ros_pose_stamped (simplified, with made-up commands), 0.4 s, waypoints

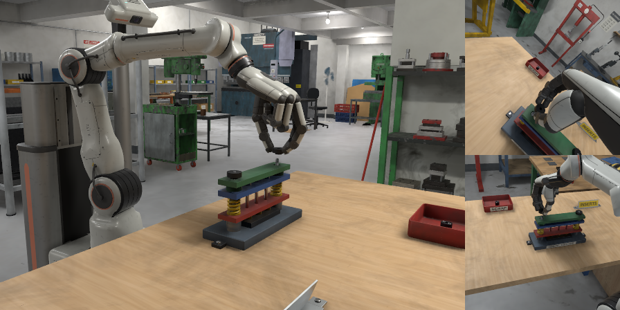R 512 101 1043, 5 1 -100, 99 14 5, 21, tips 22 46 176, 34 86 177, 9 89 177, -14 60 80, -31 59 72. Base. Camera 905 -801 1202, -49 85 -19, 86 50 1
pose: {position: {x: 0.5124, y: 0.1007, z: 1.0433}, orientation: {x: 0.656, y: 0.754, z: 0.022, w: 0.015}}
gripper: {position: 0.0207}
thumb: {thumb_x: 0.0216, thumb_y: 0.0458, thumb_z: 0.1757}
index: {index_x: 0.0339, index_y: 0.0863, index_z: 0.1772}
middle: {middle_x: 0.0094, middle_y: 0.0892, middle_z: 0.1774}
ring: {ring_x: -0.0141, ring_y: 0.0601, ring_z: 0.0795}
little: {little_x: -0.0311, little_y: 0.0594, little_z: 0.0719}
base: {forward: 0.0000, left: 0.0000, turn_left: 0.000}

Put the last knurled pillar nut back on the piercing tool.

pose: {position: {x: 0.5105, y: 0.0988, z: 1.0393}, orientation: {x: 0.656, y: 0.755, z: 0.016, w: 0.012}}
gripper: {position: 0.0057}
thumb: {thumb_x: 0.0216, thumb_y: 0.0603, thumb_z: 0.1717}
index: {index_x: 0.0329, index_y: 0.0804, index_z: 0.1752}
middle: {middle_x: 0.0084, middle_y: 0.0792, middle_z: 0.1734}
ring: {ring_x: -0.0143, ring_y: 0.0605, ring_z: 0.0793}
little: {little_x: -0.0304, little_y: 0.0591, little_z: 0.0721}
base: {forward: -0.0001, left: 0.0000, turn_left: 0.000}
